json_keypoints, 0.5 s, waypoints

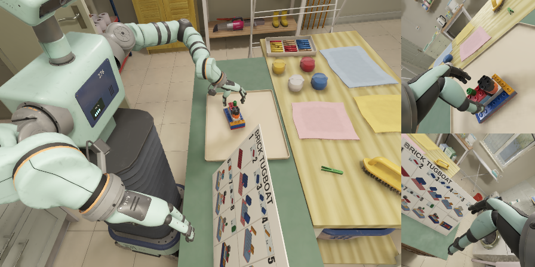R 429 -362 352, -1 0 -100, 100 0 -1, 81, tips 13 -10 103, 18 89 104, 3 90 105. L 474 262 101, 1 1 -100, -92 -39 -1, 61, tips 13 -2 105, 20 -75 106, 5 -76 105. Base. Camera 570 -483 748, -23 64 -74, 97 22 -11
{"right": {"points": [429.7, -361.9, 472.3, 378.8, -361.7, 352.6, 479.4, -361.7, 352.1], "thumb": [12.6, -10.3, 103.3], "index": [17.8, 89.0, 104.3], "middle": [3.4, 89.6, 105.3]}, "left": {"points": [473.0, 261.4, 221.3, 436.6, 246.4, 100.9, 510.9, 277.8, 101.6], "thumb": [12.7, -2.3, 104.6], "index": [20.0, -75.3, 105.8], "middle": [5.2, -75.9, 105.5]}, "base": [0.0, 0.0, 0.000]}

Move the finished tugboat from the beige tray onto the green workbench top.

{"right": {"points": [429.7, -361.8, 472.3, 378.8, -361.5, 352.6, 479.4, -361.5, 352.1]}, "left": {"points": [474.2, 261.6, 213.2, 440.5, 247.5, 93.1, 508.4, 276.1, 93.3], "thumb": [12.6, -10.1, 104.6], "index": [19.7, -74.5, 105.9], "middle": [5.2, -71.7, 105.0]}, "base": [0.0, -0.1, 0.000]}
